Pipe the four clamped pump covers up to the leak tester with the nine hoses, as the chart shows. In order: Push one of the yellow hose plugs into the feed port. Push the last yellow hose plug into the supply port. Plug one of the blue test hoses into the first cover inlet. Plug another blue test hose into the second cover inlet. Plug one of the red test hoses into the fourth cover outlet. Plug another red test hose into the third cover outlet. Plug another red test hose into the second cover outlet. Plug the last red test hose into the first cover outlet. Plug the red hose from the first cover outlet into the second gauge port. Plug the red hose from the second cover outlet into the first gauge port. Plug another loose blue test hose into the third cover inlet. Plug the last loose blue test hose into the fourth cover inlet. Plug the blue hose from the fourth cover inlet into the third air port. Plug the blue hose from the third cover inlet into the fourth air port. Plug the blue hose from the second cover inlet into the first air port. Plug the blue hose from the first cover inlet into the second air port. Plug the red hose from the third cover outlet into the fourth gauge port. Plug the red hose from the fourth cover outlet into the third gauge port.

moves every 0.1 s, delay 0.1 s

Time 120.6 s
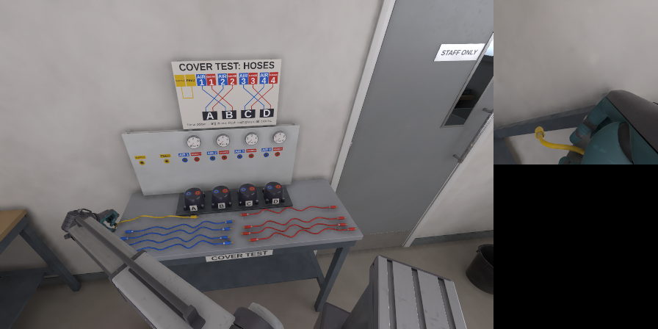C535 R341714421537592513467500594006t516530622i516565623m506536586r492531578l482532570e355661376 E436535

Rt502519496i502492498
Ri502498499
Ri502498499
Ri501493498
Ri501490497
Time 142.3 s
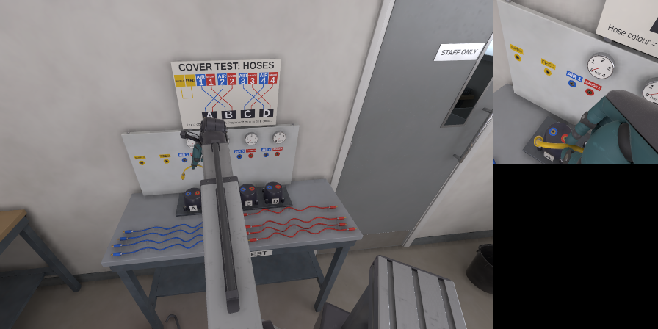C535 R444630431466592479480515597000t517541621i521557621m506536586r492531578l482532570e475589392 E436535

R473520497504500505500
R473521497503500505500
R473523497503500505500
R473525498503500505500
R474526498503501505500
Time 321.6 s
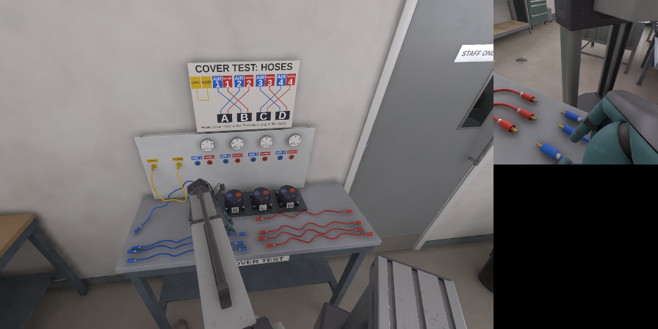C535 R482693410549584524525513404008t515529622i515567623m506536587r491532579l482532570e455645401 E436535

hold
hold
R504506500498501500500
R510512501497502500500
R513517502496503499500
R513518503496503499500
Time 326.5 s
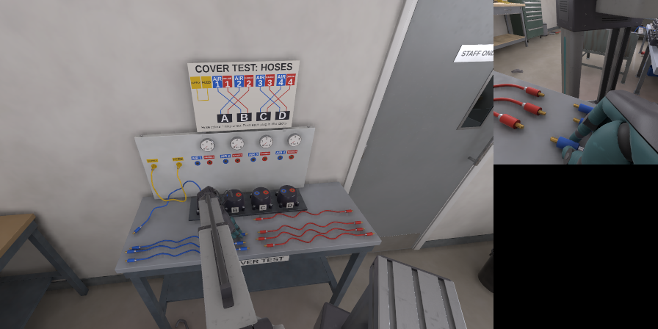C535 R490705411554583515522503402000t517542621i516563622m507534578r492529570l483528564e461658407 E436535

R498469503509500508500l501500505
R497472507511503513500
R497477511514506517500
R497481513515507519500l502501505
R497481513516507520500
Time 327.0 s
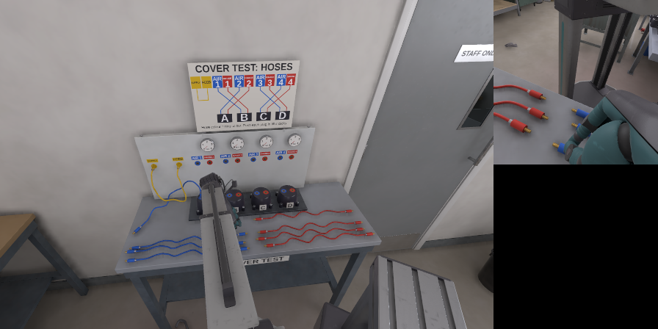C535 R489691414539588528515524404000t519548618i517556621m507534577r492529568l482528568e468638402 E436535

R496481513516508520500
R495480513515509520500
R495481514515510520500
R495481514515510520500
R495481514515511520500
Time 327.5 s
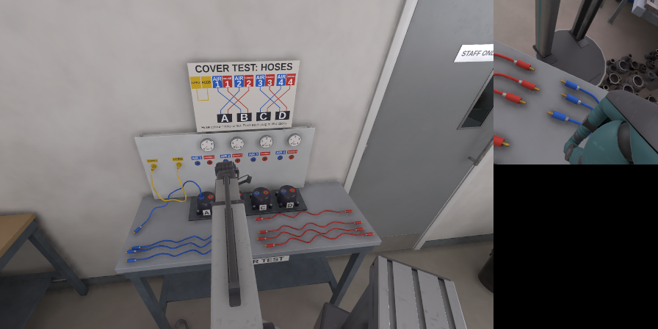C535 R487680422513586549486551415000t519548618i517556621m507534577r492529567l482528572e483623397 E436535

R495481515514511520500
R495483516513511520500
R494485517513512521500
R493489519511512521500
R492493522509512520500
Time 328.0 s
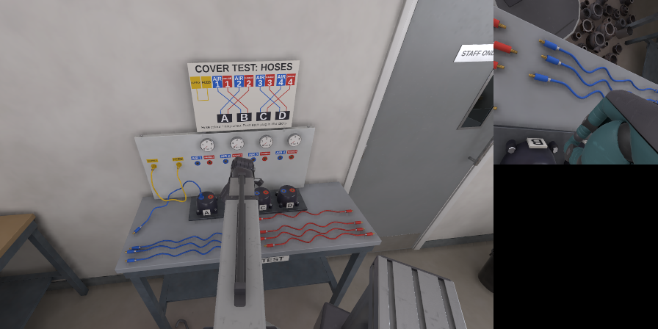C535 R483670431497573568450558436000t519548618i517556621m507534577r492529567l482528572e496617391 E436535

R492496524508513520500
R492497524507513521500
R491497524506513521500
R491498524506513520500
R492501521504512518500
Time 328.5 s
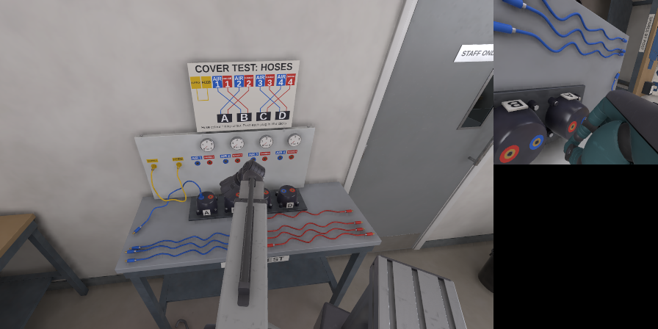C535 R480667444489560579419540458000t519548618i517556621m507534577r492529567l482528572e503622392 E436535

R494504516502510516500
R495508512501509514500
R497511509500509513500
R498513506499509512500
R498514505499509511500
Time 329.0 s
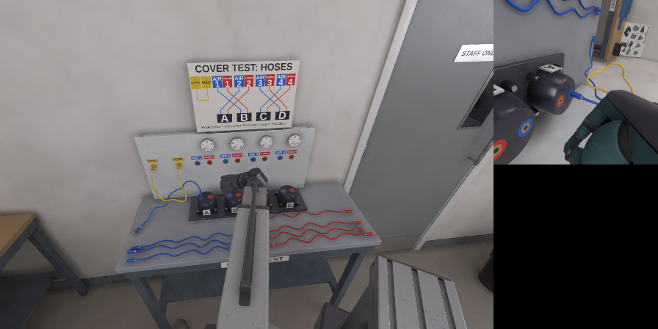C535 R477669452489555583404516477000t519548618i517556621m507534577r492529567l482528572e506632394 E436535

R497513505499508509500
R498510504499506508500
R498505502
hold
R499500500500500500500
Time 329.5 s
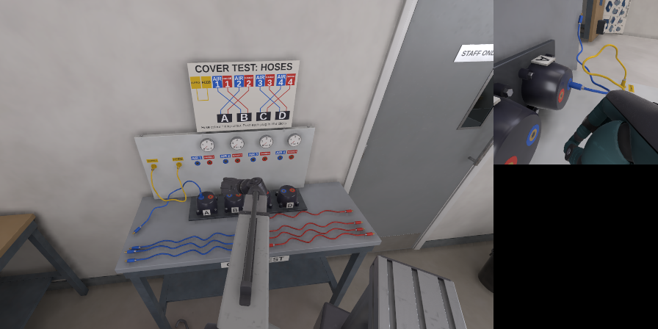C535 R477674454491555583401500489000t519548618i517556621m507534577r492529567l482528572e506640393 E436535

hold
R499500499500500499500t498499500i501499500m500501504r499502511l500504499
R499497495500497496500t496484504i499508502
R500494490501493491500t497480503i499511502r499502509
R501490485501490487500t497483502i498510501m500501503r500501503
R501488482501488484500m499502506r500501501
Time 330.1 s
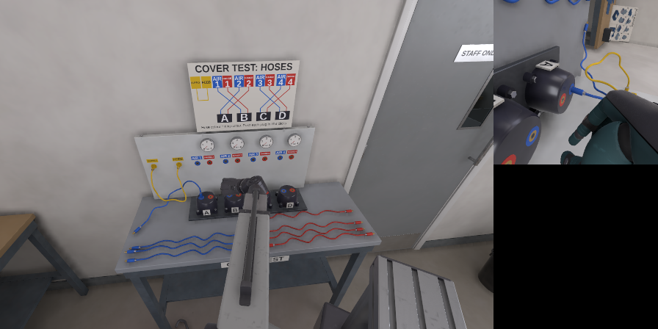C535 R477673452490555583401506484000t516537621i516562622m507535580r491531577l481531571e506638392 E436535

R501490481500487482500
R502493480499486481500l501501500
R502498476496485479500t500500501m500500502
R502503473494483478500t500501501i500499500
R502506471493483476500
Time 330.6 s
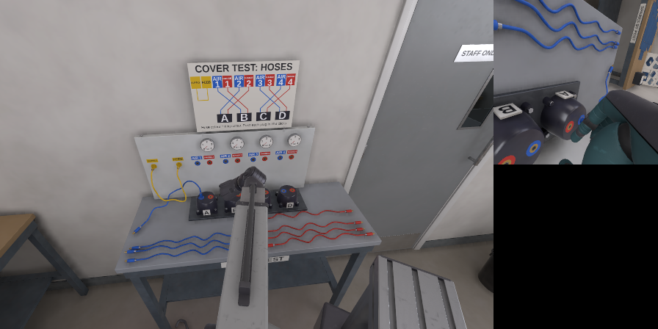C535 R479670440489560579418539458010t515528622i515568623m506536587r491532578l482532571e504626389 E436535

R502508471491483475500
R502508471490483475500
R502508471489483475500
R502508471488483475500
R501508471487484475500
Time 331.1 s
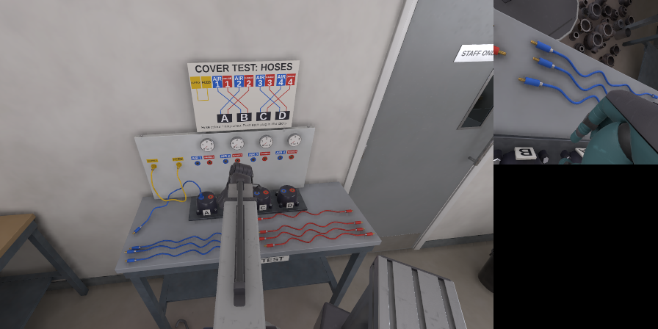C535 R481674424496576565458558430008t515529622i515567623m506536587r491532578l482532571e493620387 E436535

R500508472486485475500
R500509474485486475500
R499513482484488476500
R498518490484489478500
R497522497484490478500
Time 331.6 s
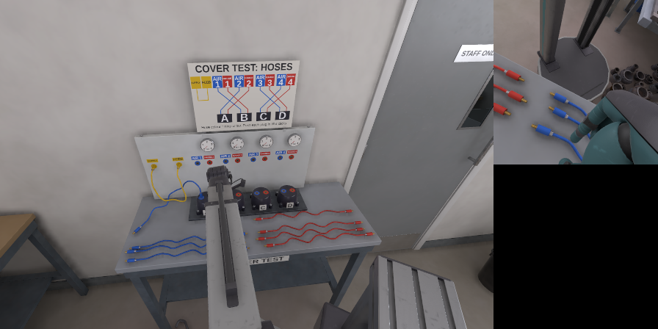C535 R482680411517587545503546411008t515529622i515567623m506536587r491532578l482532571e476622387 E436535

R496523500484491479500
R495522502485493480500
R496521502487494482500
R497517502490495486500
R498512501493497490500
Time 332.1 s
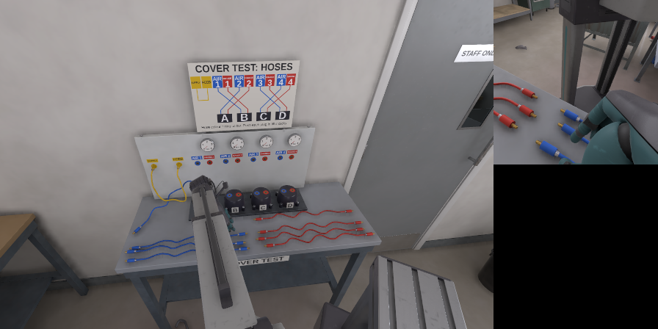C535 R482691410543586527528516405008t515529622i515567623m506536587r491532578l482532571e459640398 E436535

R498506500496499494500
hold
hold
hold
R503506501499500497500
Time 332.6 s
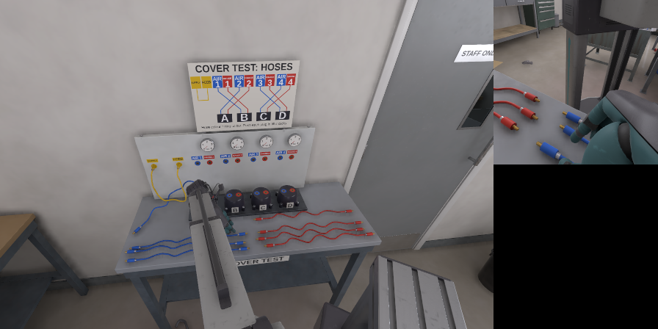C535 R482693410548584523530509405008t515529622i515567623m506536587r491532578l482532571e454646401 E436535

R508513501498499494500
R512518501498499492500
R512519501497499492500
R510518502497499493500
R507516502498500495500
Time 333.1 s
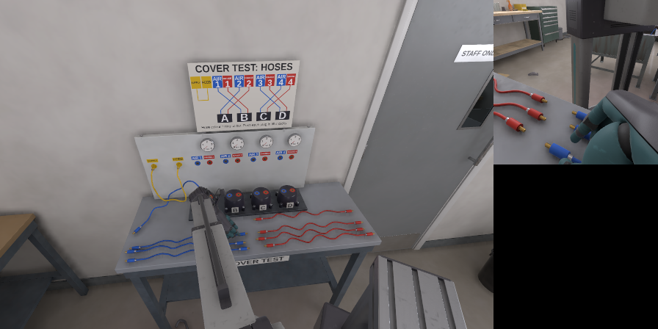C535 R488701410557579521532501405008t515529622i515567623m506536587r491532578l482532571e455655402 E436535

R505513501498501497500
R504511501
R501506501
hold
Rt496498500
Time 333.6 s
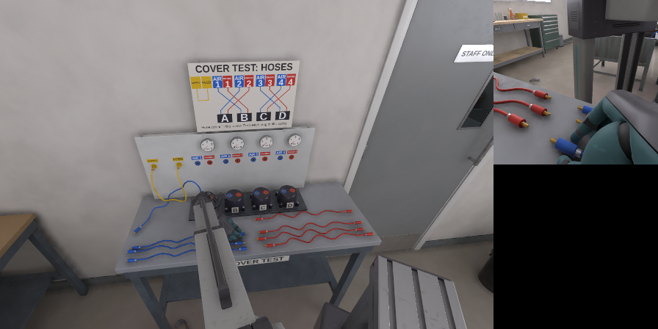C535 R490706411560577519531498405007t518530622i515567623m506536587r491532578l482532571e456662404 E436535

hold
Rt496499501i500498500
R500501500500500499500t497503500i501495499
hold
R499501501500500499500t497504500
Ri499502500
R499502500t497503501i499503501
Rt497504500i499503501
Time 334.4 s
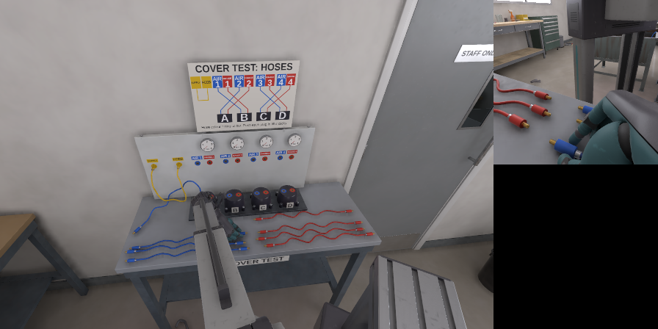C535 R490706411561577519531498405002t518532622i516562622m506536587r491532578l482532571e455663404 E436535

Rt497504500
R500503500t496505500i500498500
Rt496505500i500496500
Ri501495499
Rt496505499i501495499
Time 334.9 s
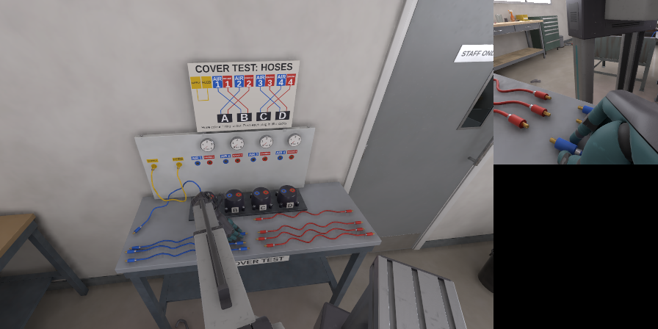C535 R490706411562576519531498405000t519536623i516564622m506536587r491532578l482532571e455663404 E436535

Rt496507497i501494499m500500499l501500499
Rt498519491i503481495m500499496r500499496l501499497
Rt500530483i505470488m500498496l502499496
Rt501531482i506467486m500498496l503497499
Rt500531482l503498500
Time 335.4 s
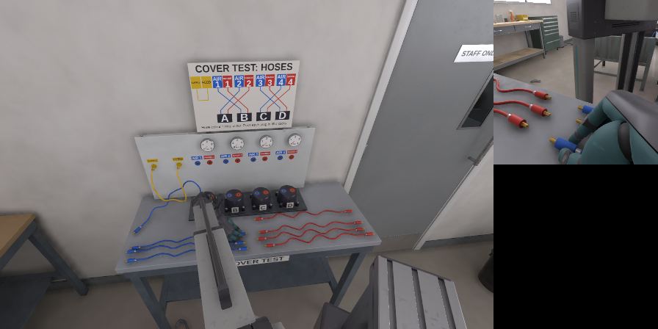C535 R490706411562576519531498405000t520539622i516560622m506535584r492531576l482531568e455663404 E436535

Rl502498501
Rl502499503
Rt500530483
Rl502500504
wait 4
R499496500
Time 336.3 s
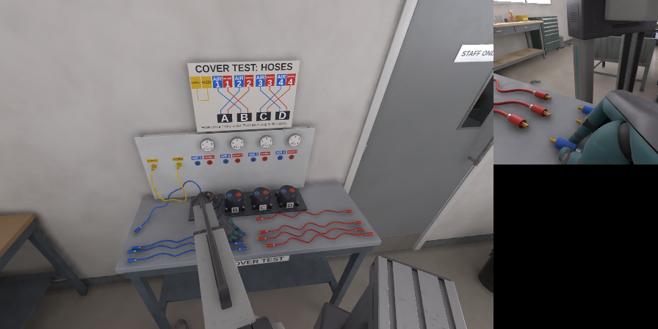C535 R490706411562576519531498405000t520539621i516560622m506534582r492531576l484528570e455663404 E436535

R499491500501499501500
R499486500502499501500
R499485500502499501500
R499490500
R499496500
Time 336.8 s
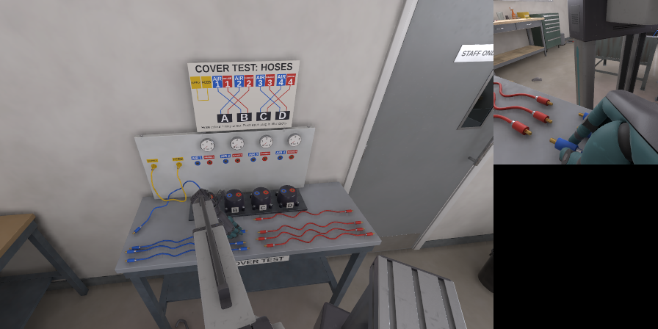C535 R490701411560577521533501405000t519539621i516560622m506534582r492531576l484528570e456658403 E436535

hold
hold
R499489502502500502500
R499479503504501504500
R498477506507503509500
R498481509510505513500
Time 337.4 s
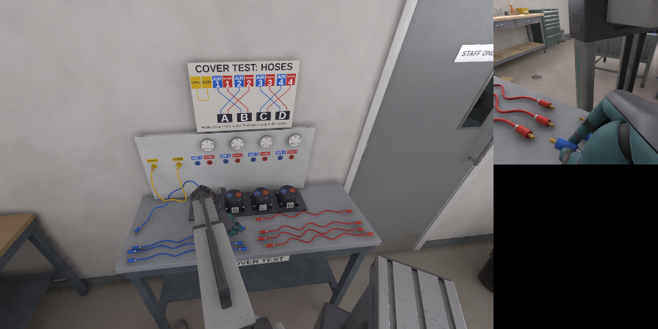C535 R490696411558578523532504405000t519539621i516560622m506534582r492531576l484528570e457652402 E436535

R498484511512506515500
R498485511512506515500
R497486511512506516500
R497486511512507516500
R497486511512507515500
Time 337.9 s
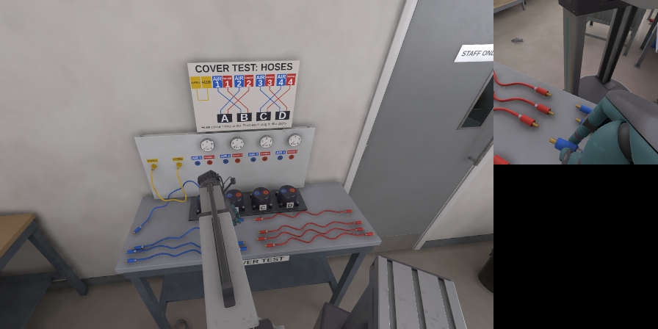C535 R489688417539585535517530406000t519539621i516560622m506534582r492531576l484528570e466635402 E436535

R497487512512507515500
R497487512512508515500
R497486511512508515500
R497486511511508516500
R497487511511509516500
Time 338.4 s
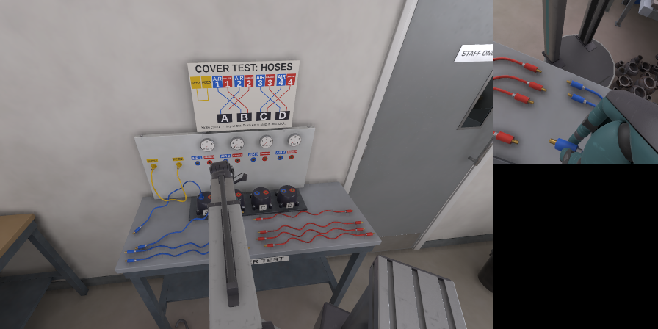C535 R487680424522585549493551414000t518539621i516560622m506534582r492531576l484528570e478624399 E436535

R497487512510510515500
R496486512510509515500
R496486512510509516500
R496487511510510515500
R497488511508509514500
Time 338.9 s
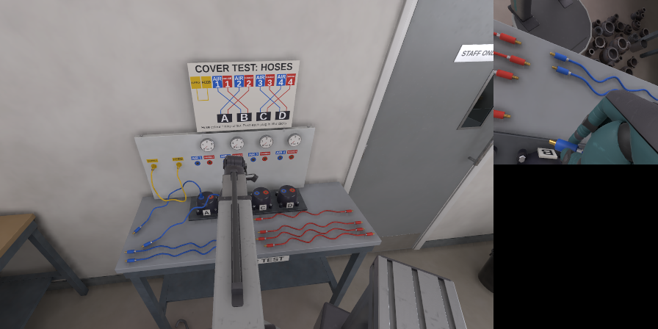C535 R485673430508578561463560429000t518539621i516561622m506534582r492531576l484528570e489617396 E436535

R497490509506507511500
R498494505504504507500
hold
R499500500
hold
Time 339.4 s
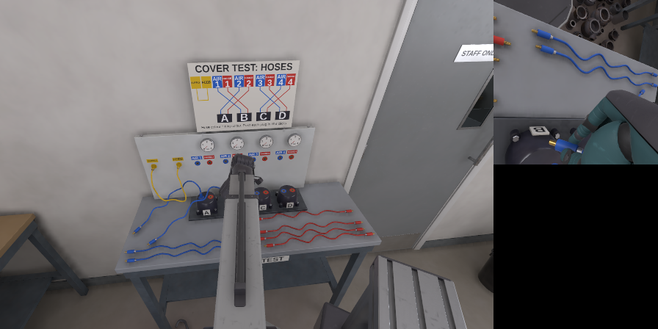C535 R484669434503573568446558439000t517539621i516561622m506534582r492531576l484528570e494616394 E436535

hold
hold
hold
hold
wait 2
R497499504501503503500
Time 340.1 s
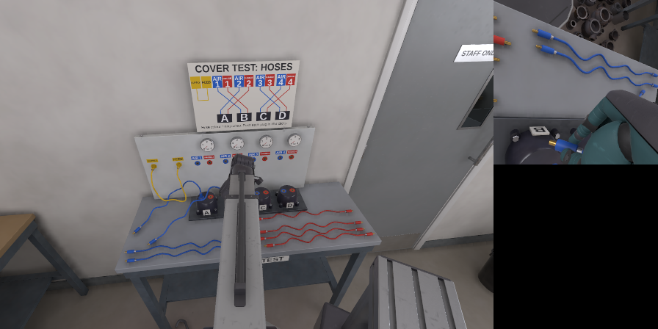C535 R484669434502573568446558439000t517539621i516561622m506534582r492531576l484528570e495616394 E436535

R496498509503505508500
R494498513504507512500
R493497516505509514500
R492497518505510515500
R492497518504511516500
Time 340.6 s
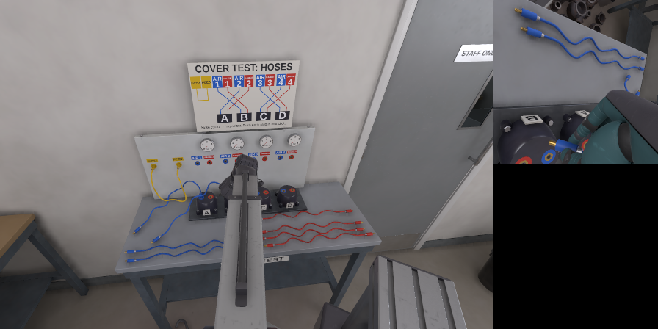C535 R482668439499570572432552448000t517539621i516561622m506534582r492531576l483528570e498617395 E436535

R492497517504511517500
R492496517504510516500
R493498515503510515500
R494501513501509514500
R496505509500508512500
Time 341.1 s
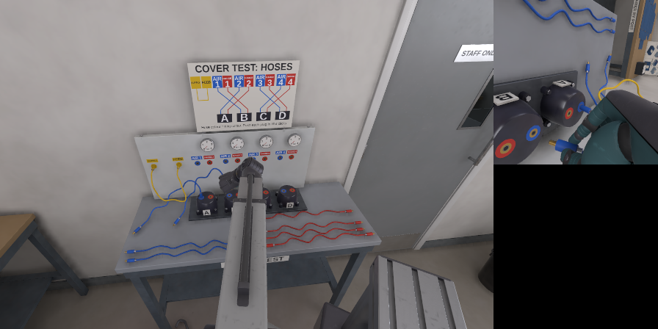C535 R478666449494564577411532466000t517539621i516561622m506534582r492531576l483528571e502622397 E436535

R497507507500507510500
R498509505500507510500
R498510505499507510500
R498510504499507509500
R498510504499507509500
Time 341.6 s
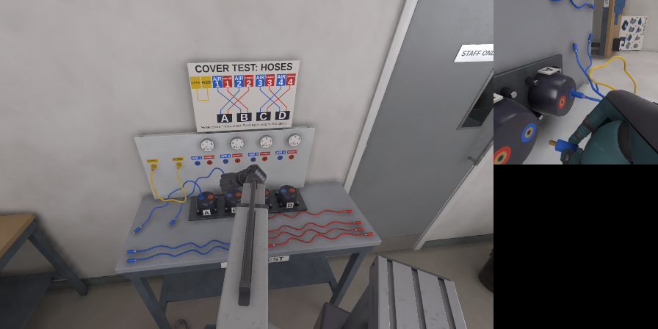C535 R477669452492563577404515478000t517539621i516561622m506534582r492531576l483528571e505630397 E436535

R498508504499506508500
R499507503498505507500
R499504501499503504500
hold
R499500500
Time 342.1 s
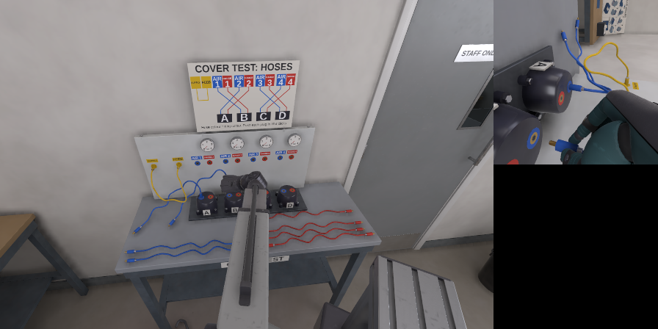C535 R477674454491564576401500489000t517539621i516561622m506534582r492531576l483528571e506636397 E436535

hold
R499501500
R499506499500500499500
R499510499499500498500
R499512499499500497500
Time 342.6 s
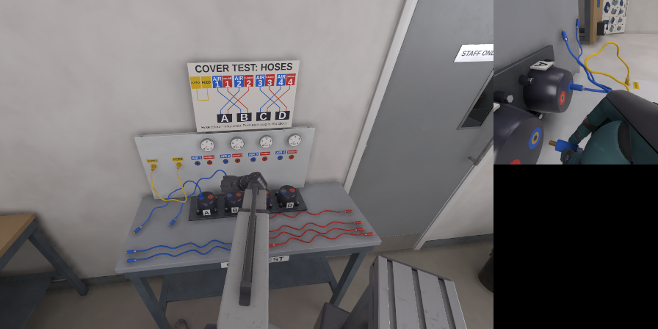C535 R477675454492564576401500489000t517539621i516561622m506534582r492531576l483528571e506637397 E436535

R499512499
R499509499
R499506499
hold
hold
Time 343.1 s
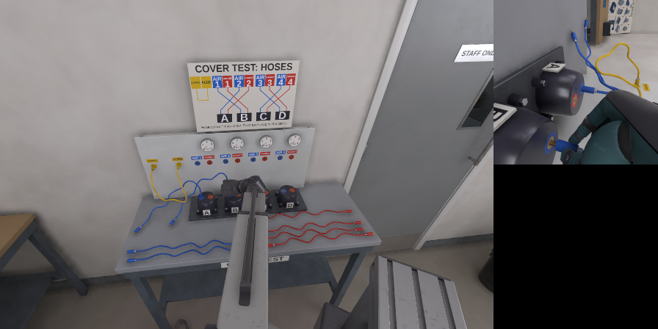C535 R477681454493565576401503489000t517539621i516561622m506534582r492531576l483528571e505640397 E436535

hold
R499502501
R500503501
R500504501
R500505501
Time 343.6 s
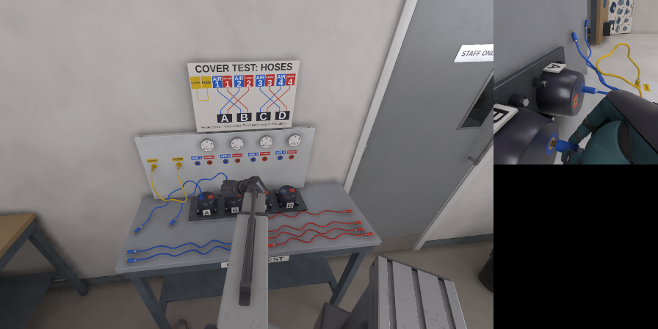C535 R477681454493565576401503489000t516540621i516561622m506534582r492531576l483528571e505641397 E436535

R499505501
R500505501
R500505501
hold
hold
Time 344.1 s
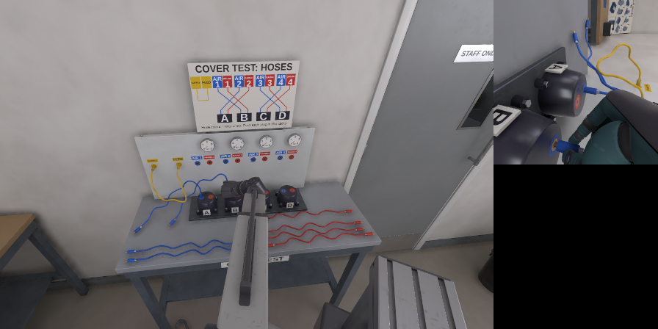C535 R477682454493565576401502489000t515540621i516561622m506534582r492531576l483528571e506642397 E436535

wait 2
Rt502516493i503483495r500500499l500500501
Rt499500500i500499500r500499500l501500500
R500502502t500499500i500501500r500499500l501500500
Rr500500499l501500500
R499501501500500499500t501500500i500501500r500501500
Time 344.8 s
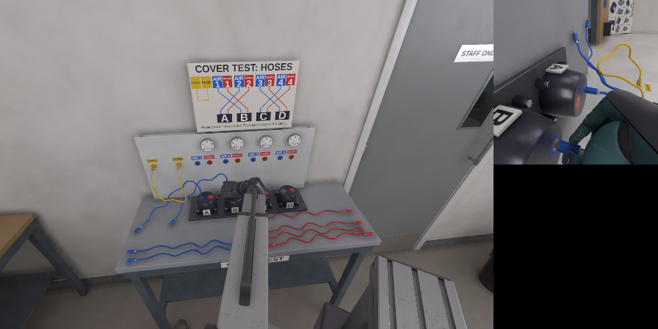C535 R477682454493565576401502489000t514538622i516562622m506534582r492531577l483527570e506642397 E436535

Rt501499500
Rt500495499i499504500l500501500
Rt500489500i499507501m500501502
Rt500491500m500501503r499500501l500504500
Ri500502501m500501503
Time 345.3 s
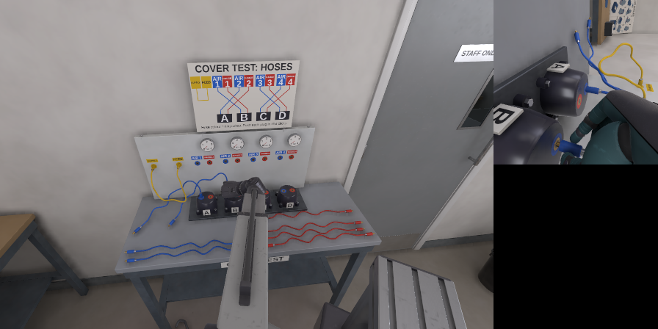C535 R477683454494565576401503489000t515535621i515565622m506534582r492532577l483527570e505642397 E436535

Ri500498500m500501503l500502500
R499499500i500497500l500501500
Rm500501502l500501500
R499499500
R499499498
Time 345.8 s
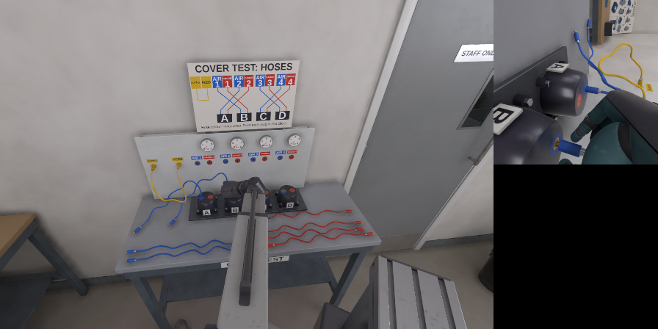C535 R477682454494565576401503489009t515528621i515568623m506536586r491532578l482531570e505642397 E436535

R500498496l501501501
R500496491
R501495486l500501501
R501494483
R501494483
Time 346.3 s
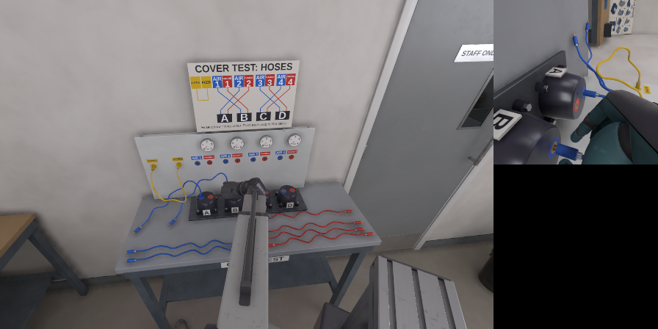C535 R478681450494565576401503489009t515528621i515567623m506536587r491532579l482532570e506640393 E436535

R500495487
R499498493
hold
hold
hold
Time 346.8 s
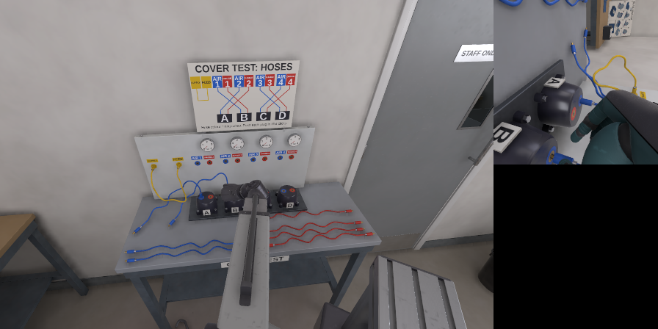C535 R478679445494565576401503489009t515528621i515567623m506536587r491532579l481532570e506639388 E436535

Rt506499501i506501501m500499506r500499507l502498503
Rm499506512r499505512l502499505
Rm499512515r498510515l497508513
Rm499514515r498512515l496508513
Rm500516513r499514514l497510513
Rm500517512r500516512l499507509
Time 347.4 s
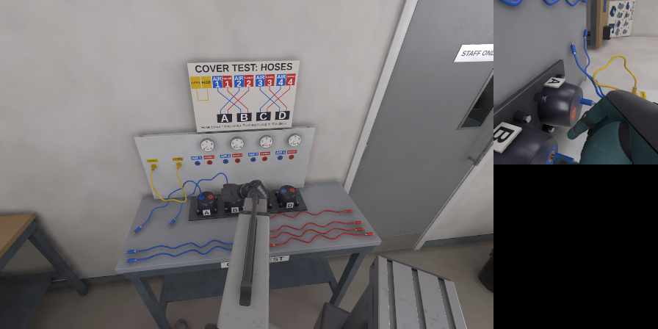C535 R478679445494565576401503489016t521527622i521568623m505546602r489540594l479536582e506639388 E436535

Rm499515510r499516511l499506507
Rm499511507r499513508l499505506
Rm499507506r499509506l500504505
Rm500506505r500507505l500504505
Rm500506505r500505505l500504504
